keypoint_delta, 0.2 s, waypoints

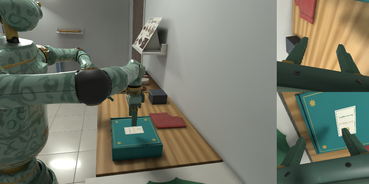R -8 396 689, 0 100 0, -17 0 98, 76. L -112 414 976, 69 71 13, -70 70 -12, 60. Base. Camera 572, 2 37 93, 100 -4 0

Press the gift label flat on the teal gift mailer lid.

R509490474500500494499501503 L500500500 B500500500
